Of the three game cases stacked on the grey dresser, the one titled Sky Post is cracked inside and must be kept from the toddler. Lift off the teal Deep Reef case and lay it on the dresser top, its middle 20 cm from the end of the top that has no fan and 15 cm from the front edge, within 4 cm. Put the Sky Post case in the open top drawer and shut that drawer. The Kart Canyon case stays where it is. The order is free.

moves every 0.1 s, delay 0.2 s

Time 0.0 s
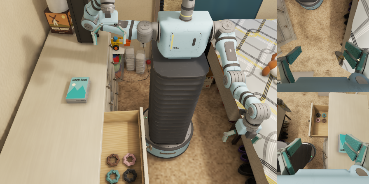C550 R464646448501582443400496492120e433646502 L612720364500600500600500501120e612679421

hold
R500498500e500498500 L500498500
R500492500e500492500 L500492500e500492500
R500484500e500484500 L500484500e500484500
R501476501e503472513 L500476500e500478500
R501471501e507463523 L500472501e500475499
R501472501e506466518 L500473501e500476500
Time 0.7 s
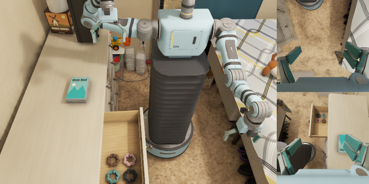C550 R464640448502582443400496491120e434639504 L612714363500600500600500501120e612673421

R501475501e501476504 L501477501e500478500
R501479500e498482496 L500480500e500479500
R500479498e499480498 L500480499e500479500
R500479498e500479500 L500480499e500479500
R501480500e499481497 L500480500e500479500
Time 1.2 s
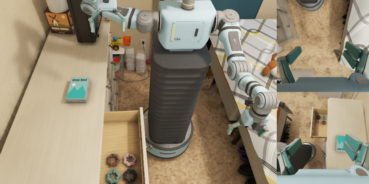C550 R464627448501582443400496492120e436625509 L612702364500600500600500501120e612662421

R501480501e498482495 L500480501e500480500
R501482501e495488485 L500483501e500481501
R500489500e492498474 L500490500e500487501
R500497499
hold
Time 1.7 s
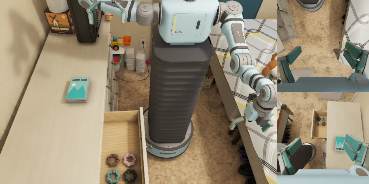C550 R464618448502582443400496492120e434618503 L612692364500600500600500501120e612652421

L500501500
hold
hold
R499500497501500499500
R497502490503499498500
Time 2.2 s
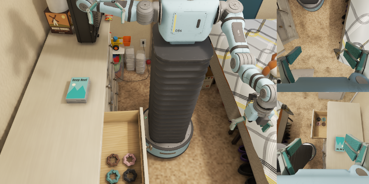C550 R464619448502582443400496492120e433619501 L612693364500600500600500501120e612652421

R494505479505498497500
R490508470507497495500 L500500499
R487512463508496493500
R484516459507496491500
R481519458506496490500
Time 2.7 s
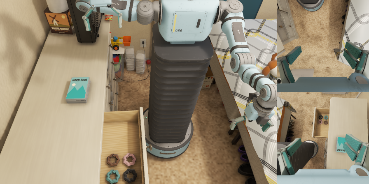C550 R460622436512588453401506487120e433617497 L612693364500600500600500501120e612652421

R480522459504496489500
R477524460502496488500
R476526462500497488500
R476529465499498488500
R476532467497498487500
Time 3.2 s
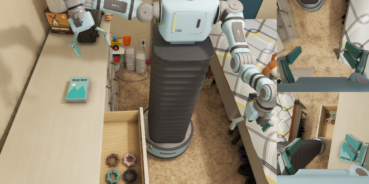C550 R450635416536586465407530479120e434610491 L612693364500600500600500501120e612652421

R476535470495499487500
R476536473493501488500
R479534478493503491500
R482529484494504494500
R487521490496503497500
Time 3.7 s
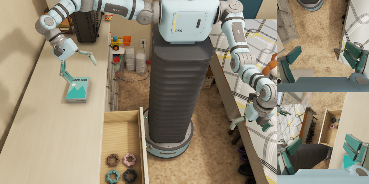C550 R439653402557572461418551473120e436608477 L612693363500600500600500501120e612652421

R492514494497502499500
R496506497
hold
hold
R500500499
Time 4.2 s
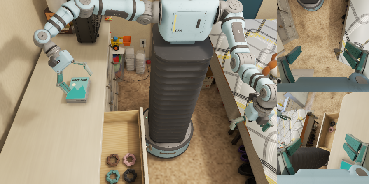C550 R435660400559568457419552473120e437610472 L612693364500600500600500501120e612652421

R500500500500501500500
R500500500
hold
hold
R500501499499500500500
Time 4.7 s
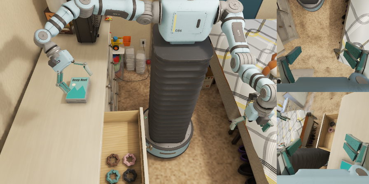C550 R435660399558568456419552474120e437610472 L612693364500600500600500501120e612652421

R499504495498502501500
R498510491496504502500
R496515486494506503500
R494519482492508503500
R493523479490511504500
R491526477489513506500
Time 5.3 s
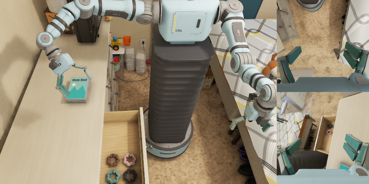C550 R434665395553567448416548476120e436613473 L612693364500600500600500501120e612652421

R489527476487516507500
R487527477487518508500
R486527480487520509500
R485527484488522510500
R484526490488525510500
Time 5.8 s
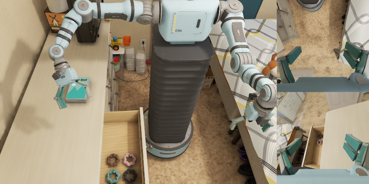C550 R429678384531559425407535489120e433622478 L612693364500600500600500501120e612652421

R483523499490526510500
R483521508492527511500
R485518517495527511500e500524514
R487515525497527510500
R489513534499527509500
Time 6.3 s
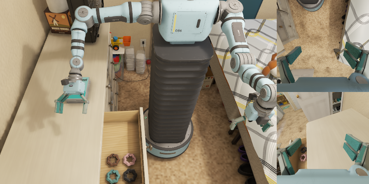C550 R421690382485547413405518526120e432634485 L612693364500600500600500501120e612652421

R491511540501527509500
R493508544503526508500
R496506547505524507500
R498504547505522506500
R499502544506520505500
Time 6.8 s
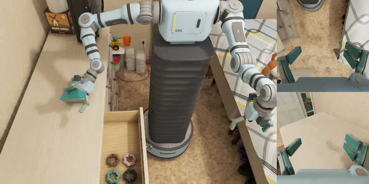C550 R416696401441542431425504566120e433645492 L612693364500600500600500501120e612652421

R501501541506517504500
R502500535505514503500
R501499529504512502500
R501498520503509502500
R500499512502505501500
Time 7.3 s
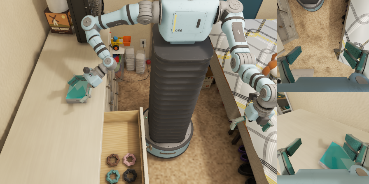C550 R417697421421542454447492584120e435650496 L612693364500600500600500501120e612652421

R500500505501503501500
hold
hold
R500500501500500500497
R499502504
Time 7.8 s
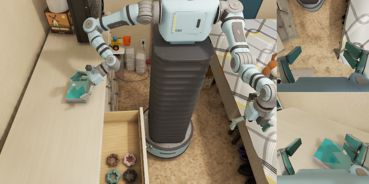C550 R417697425418542461453489588120e436654497 L612693364500600500600500501120e612652421

R498506508500499500488
R495512515
R494517521500499500491
R493519522
R494519519501500499500
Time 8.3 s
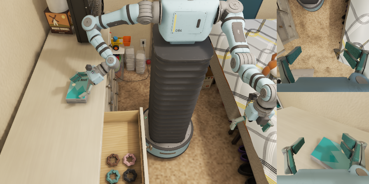C550 R416700429418541460452490587105e434646497 L612693364500600500600500501120e612652421

R496516513
R499514507
R500510502
R501506500
R501505500501500500497
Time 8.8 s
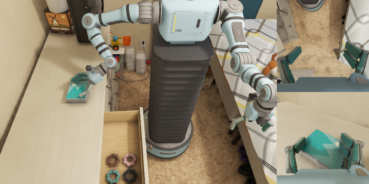C550 R414709436419542460452490587101e436652504 L612693364500600500600500501120e612652421

R500505500501500499496
R500505500501500499508
hold
hold
hold
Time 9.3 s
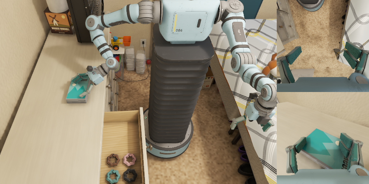C550 R415709436418541460452490587099e438655505 L613693364500600500600500501120e612652421

hold
R497505500502502499500
R496504499502506499500
R494504498501512499500
R493504496501516499500
R493504495501518499500
